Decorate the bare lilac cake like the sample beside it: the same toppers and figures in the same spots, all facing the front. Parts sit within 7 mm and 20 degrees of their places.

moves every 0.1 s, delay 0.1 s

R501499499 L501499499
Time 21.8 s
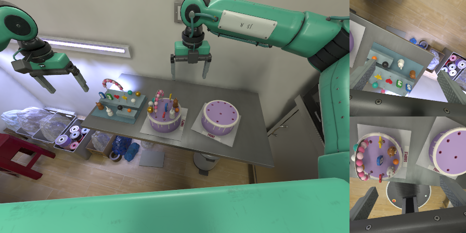C552 R516581364500600501600499507110e603537332 L406583346500600500400500493110e349542272

B501500495
B503500483
B505500467
B507499452
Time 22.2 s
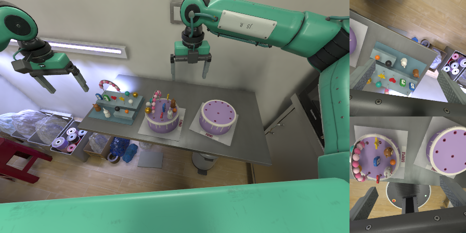C552 R516581364501600501600499507110e602537333 L406583346501600500400501493110e349542271

B509499442
B510499436
B511499434
B510499438
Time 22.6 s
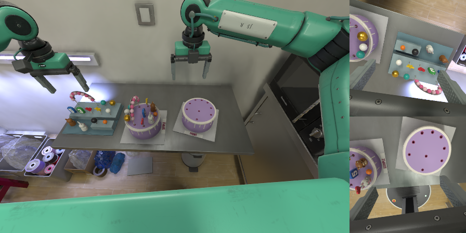C552 R516581364501600500600499507110e600537333 L406583346500600500400500494110e347542268

B508499446
B506499457
B505499472
B502500488
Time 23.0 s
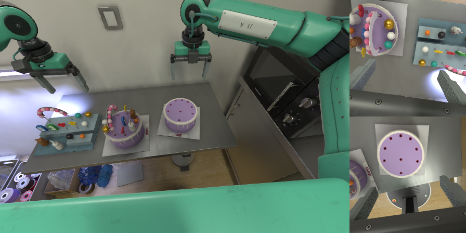C552 R516581364500600500600500507110e601537332 L406583345500600500400500494110e348542270

hold
R499499498
hold
hold
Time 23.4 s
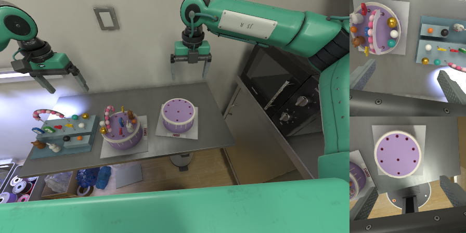C552 R516581364501600501600499507110e603537332 L406583346500600500400500493110e349542273

hold
R507499501 L495504496
R515497503500500501500 L487511491500500501460
R527496507 L478519486500499501460
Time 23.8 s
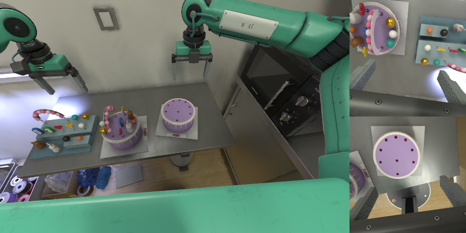C552 R519581365500600500600500507110e605537330 L403586344500600500400500494095e347543269

R538495512 L472526483500499500460
R546494516 L469530481500499500474
R550494517 L467531481500498500500
R551495517e525501484 L467530481500498500500
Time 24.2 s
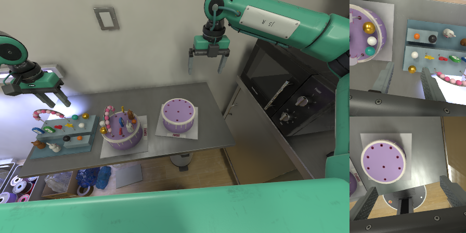C552 R535579371500600500600500507110e614539326 L391597338500600500400500492048e343549259

R552495518 L466530481500498500500
R552493518 L466530481500498500500
R551494517 L467530481500498501500
R551494517 L468531481500498501500
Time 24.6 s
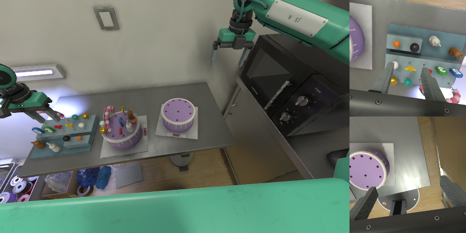C552 R558576379499600500600501507110e625540319 L375611330500600500401500489048e340554245

R551494518 L468532482500498500500
R547495517e509498492 L469533483
R542496514 L473533484
R530496509 L482527489
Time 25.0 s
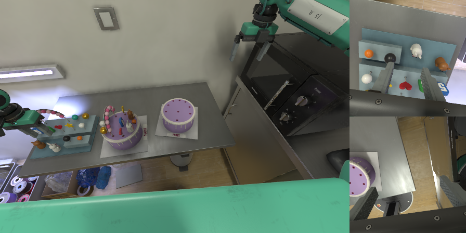C552 R579575387499600500600501507110e632541313 L361626323500600500401500486048e339557233

R518498505 L490519494
R509498503 L496508497
R503499500 L500501499
L501499499
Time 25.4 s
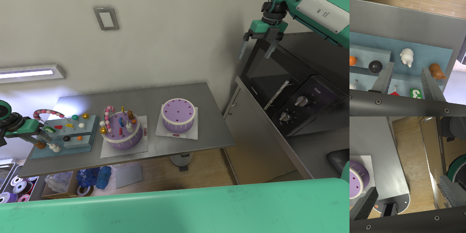C552 R586574390500600500600500507110e633541312 L357633320500600500401500486048e339557231

hold
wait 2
L501498499
R501499498 L502498499
hold
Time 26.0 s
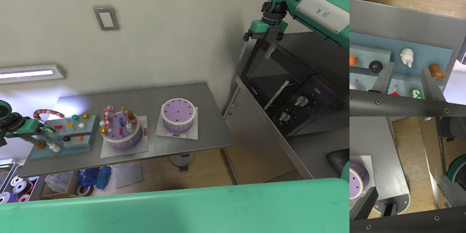C552 R586574389500600500600500507110e634541312 L357633320500600500401500486048e339557231

hold
hold
L500505499
L500514500
L500526502
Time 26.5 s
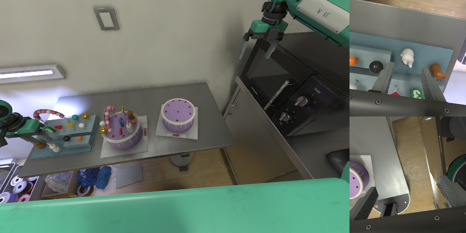C552 R586574389500600500600500507110e634541312 L357634321500600500401500486048e339557231

L499534503
L499534502
L500528500
L501520499501500501500
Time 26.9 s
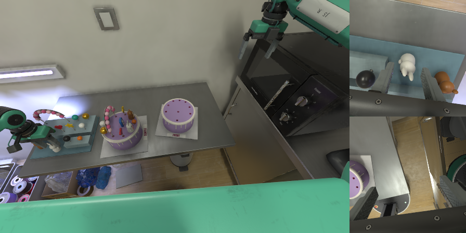C552 R586574389500600500600500507110e634541312 L357648322500600499401500486048e339559236

L501513498
L500506498
hold
hold
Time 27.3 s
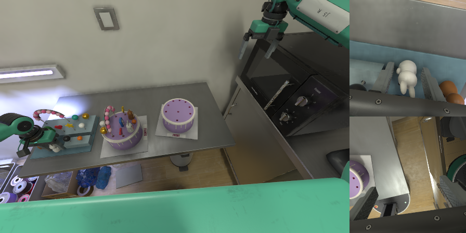C552 R586574389500600500600500507110e634541312 L357655322500600500401500486048e339560238

L501499499500500500479
hold
hold
hold
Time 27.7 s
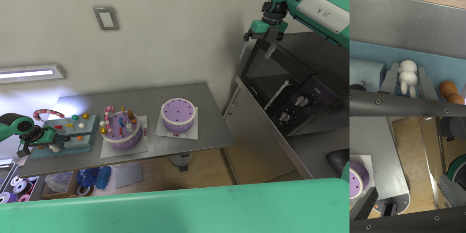C552 R586574389500600500600500507110e634541312 L357655322500600500401500486031e339560239

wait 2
L501488500
L501476500
L501462499
L501451499
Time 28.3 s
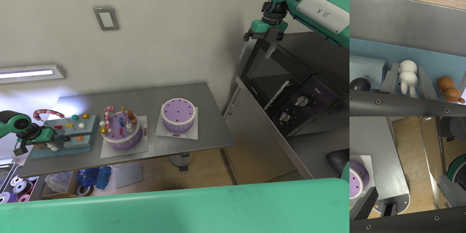C552 R586574389500600500600500507110e634541311 L357650322500600500401500486031e339559237

L501447499
L501446500
R501499499 L501445500
L503446500
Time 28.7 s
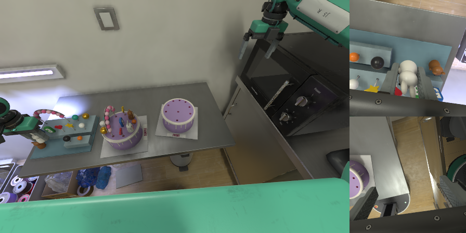C552 R586574389500600500600500507110e634541312 L357628322500600500401500486031e339557231

L510448502
L518451504
L530459507500501500500
Re497500502 L541469510500505499500e501492528
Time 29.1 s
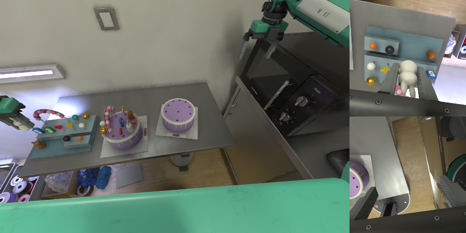C552 R586574389500600500600500507110e634541312 L361605323499600500401499486031e339556232

L548480512499511499500
L552486513500518500500
L552495513500525500500
L551499512500530499500
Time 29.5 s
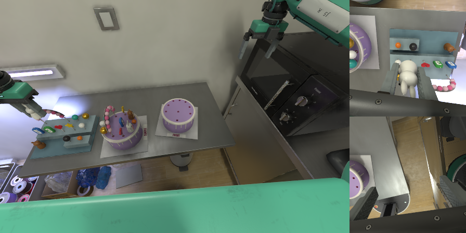C552 R586574389500600500600500507110e634540311 L383595329499600500400499508031e340551248

L547499511500532499500e509490538
L542499510500532500500
L539499509500532500500
L538499508500532499500
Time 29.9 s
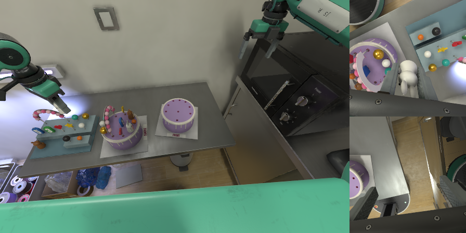C552 R586574389500600500600500507110e634540311 L401594333499600500413500549031e343548260

L536499508500532499500
L534499508500532500500
L533499508500532500500e515494531
L533499508500533499500e517492530
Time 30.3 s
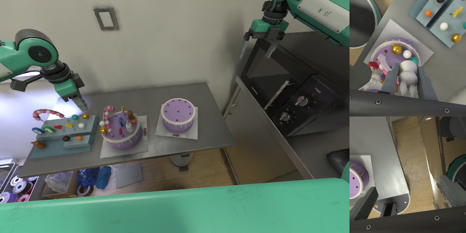C552 R586573389500600500600500507110e634540311 L418595337499600499447500585030e349546274

L533499507501533499500
L533499507501532500500
L534499508500532500500
L534499508500532500500
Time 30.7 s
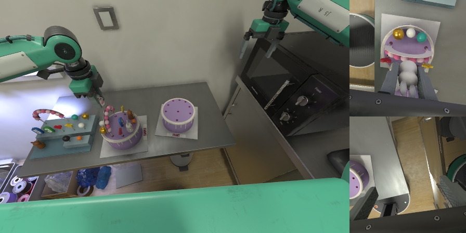C552 R586573389500600500600500507110e633540311 L432594341500600500495500600030e356544287

L534499508500532500500
L535499508500533500500e525498529
L537499508500533499500e528497529
L540499509500532499500e530499529
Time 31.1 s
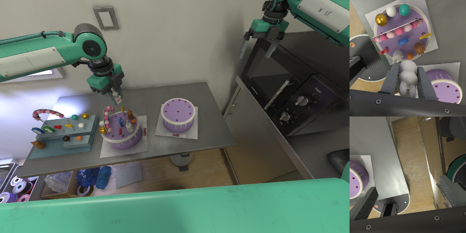C552 R586573389500600500600500507110e633540311 L448594345499600500545501590030e366544300

L544499510501532500500e536499531
L547499512501531500500
L549501512500528500500
L550505512500523499500
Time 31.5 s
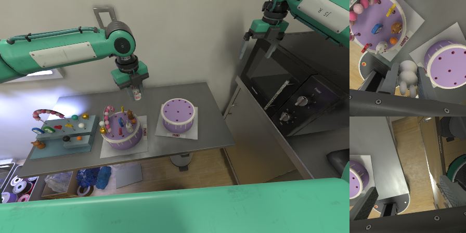C552 R586574389500600500600500507110e633540311 L467594350499600500582501558030e381543313

L548513511500516499500e543507524
L544522510501509500500e543509521
L535533508501504500500e535516516
L524542506
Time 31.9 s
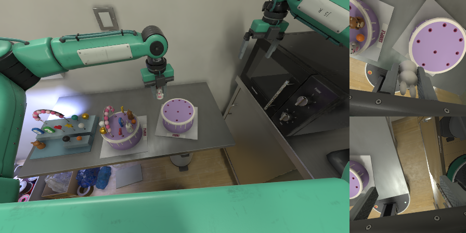C552 R586574389500600500600500507110e633540311 L491602355499600500594501533030e404547326

L511548503
L503548500
L499539499
L498525499e501511500
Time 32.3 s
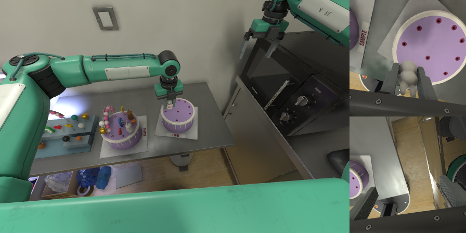C552 R586573389500600500600500507110e633540311 L496621357499600499594501533030e408557328

L499512498e501505500
hold
hold
hold
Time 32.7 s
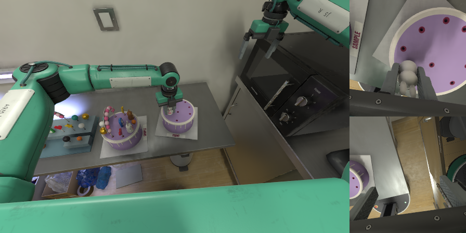C552 R586574389500600500600500507110e633540311 L496629357500600500594500533030e408561328

hold
hold
L498499499
L497499499
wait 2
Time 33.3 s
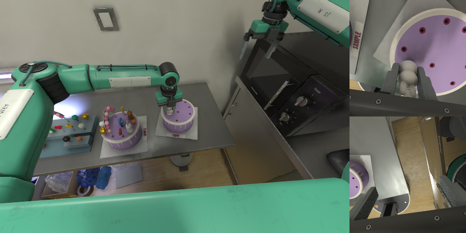C552 R586574389500600500600500507110e633540311 L496628357500600500594500533030e408560327

hold
L500501495
L501504491
L501505490
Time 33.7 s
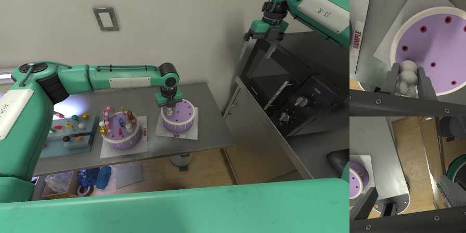C552 R586574389500600500600500507110e633540311 L496629356500600500594500533030e408561327

L501504491
L501502495
hold
hold
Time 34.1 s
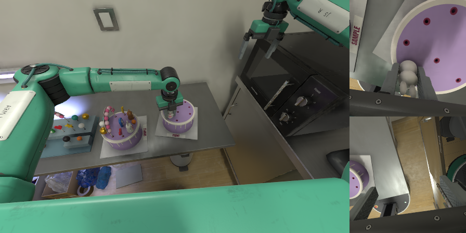C552 R586574389500600500600500507110e633540311 L497631353500600500594500533030e408562327

hold
L498501499
L498504499
L499504499
L499503499
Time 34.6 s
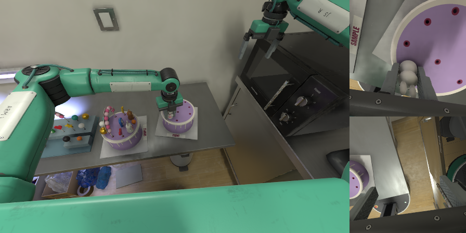C552 R586574389500600500600500507110e633540311 L497632353500600500594500533030e408563327

hold
hold
L499499499501500500514
hold
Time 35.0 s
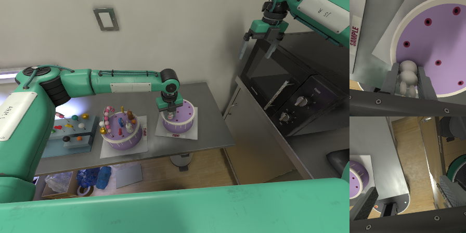C552 R586574389500600500600500507110e633540311 L497633353500600500594500533030e408563327

hold
hold
hold
hold
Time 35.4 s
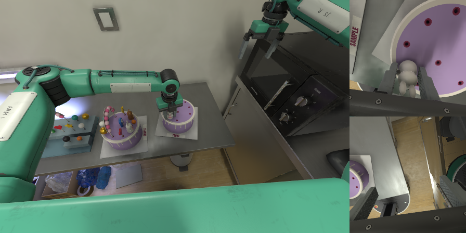C552 R586574389500600500600500507110e633540311 L497633353500600500594500533044e408563327

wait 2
L500497498
L500489498
L499478499500500499500
L499463499e497480500
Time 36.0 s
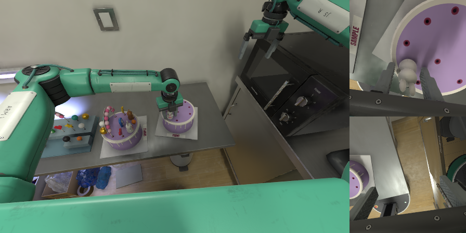C552 R586574389500600500600500507110e633540311 L497631353500600501594500533044e408562327

L498452499
L495446498
L490448497
L477455495
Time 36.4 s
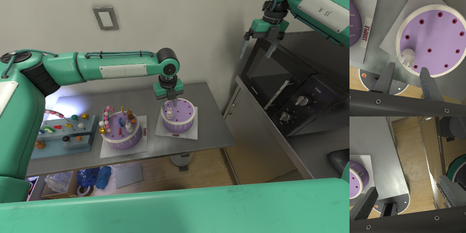C552 R586573389500600500600500507110e633540311 L495608353500600501594499533044e404549326

L464463493e471480486
L455475491
L449487489499499500500
L446497489499498500500
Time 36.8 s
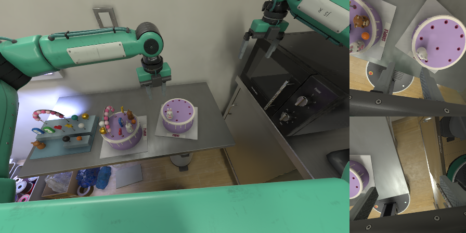C552 R586574389500600500600500507110e633540311 L482595351500600501594499533044e392543320

L447501490500498500500e457504471
L447503489500498500500e460505469
L447504489500498500500e461506466
L446504489499497501500e464507465
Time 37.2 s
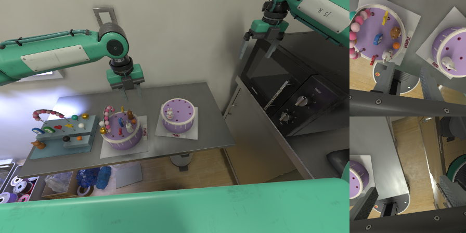C552 R586574389500600500600500507110e633540311 L458595346501600501593499536044e373545307

L446504489499497501500e466507463
L447504490500497500500e469505461
L447504490500497500503
L447503489500496500500
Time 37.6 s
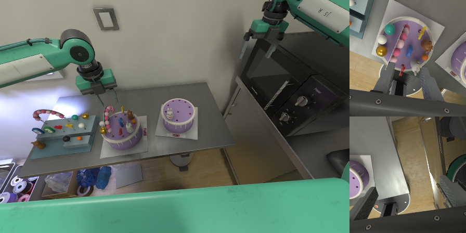C552 R586574389500600500600500507110e634540311 L435597342501600500592499540044e357547289

L447503489500496500500
L447504489500497501500
L448504490500497501500
L448504490500496500500
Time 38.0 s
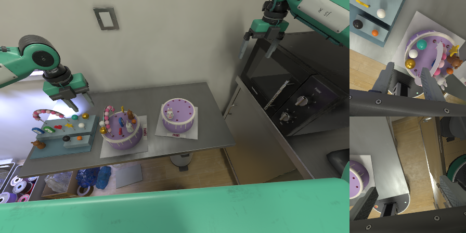C552 R586573389500600500600500507110e634540311 L411599338501600501589499545047e346551270

L447504490500496500500e489503463
L447503489500497501500e492502467
L448503489500497501500e494502469
L448504490500497500500
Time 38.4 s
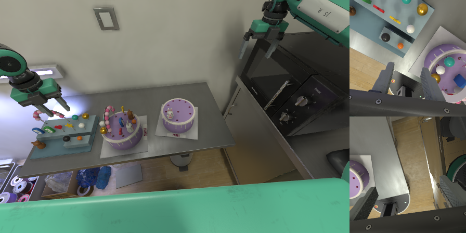C552 R586574389500600500600500507110e634540311 L387601334500600501587499550047e341553252

L448503490500497500500
L448504490
L448505490500499501500
L449510490500499501500
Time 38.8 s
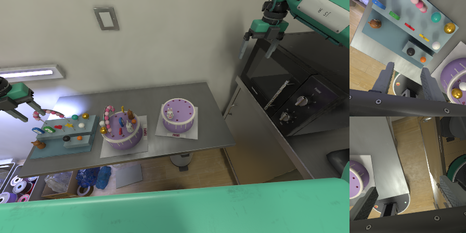C552 R586573389500600500600500507110e634540311 L364603331501600500585499553047e339555240

L452516490
L458526491500499501500
L465535492
L477543495
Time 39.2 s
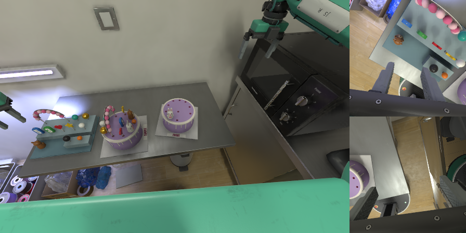C552 R586573389500600500600500507110e634540312 L342611327500600500584500554047e339556233

L487547497
L495538498
L500525498
L502511499
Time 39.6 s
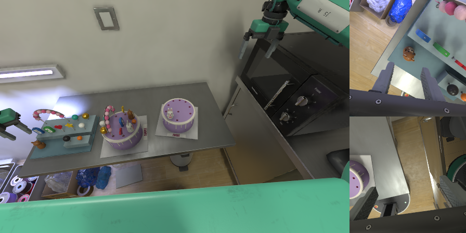C552 R586573389500600500600500507110e634540311 L335630326500600500584500555047e339557233

hold
hold
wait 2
L502499500
hold
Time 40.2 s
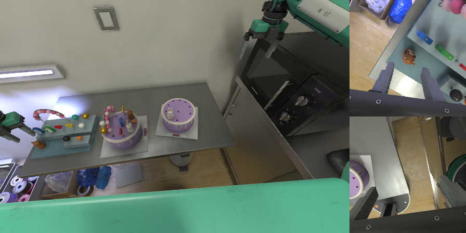C552 R586573389500600500600500507110e634540312 L335633326500600500584500555047e339557234

L502498500
hold
hold
hold
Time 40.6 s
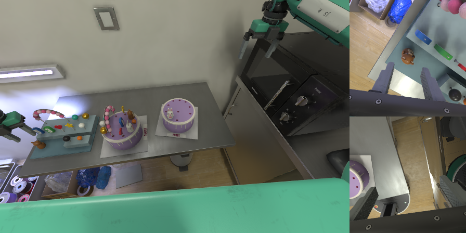C552 R586573389500600500600500507110e634540312 L335633326500600500584500555047e339557234

L501505498
L501514498
L501525498
L502533497
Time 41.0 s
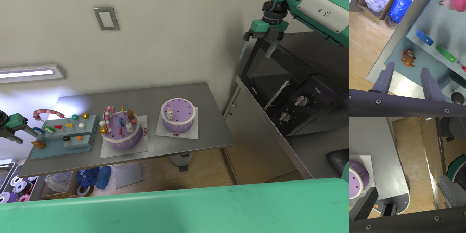C552 R586573389500600500600500507110e634540312 L335638326500600500584500555047e339558235

L501532497
L501527498
L501519499
L500512499e500501508
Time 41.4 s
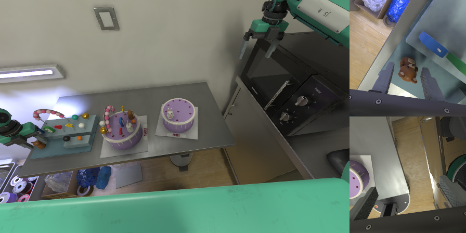C552 R586573389500600500600500507110e634540311 L336652325500600500584500555047e339560238

L501506499e500499505
Le500499504
hold
L501498499500500500480
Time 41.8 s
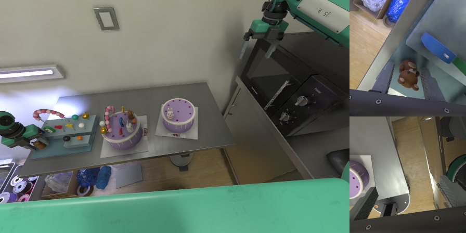C552 R586574389500600500600500507110e634540311 L336655325500600500584500555047e339560240

hold
L500499499
hold
hold
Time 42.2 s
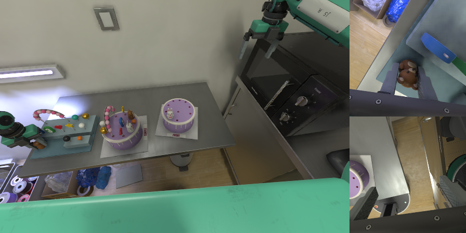C552 R586574389500600500600500507110e634540312 L336655325500600500584500555030e339560240

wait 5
L501489499
L501477499
L501462499
L500450499
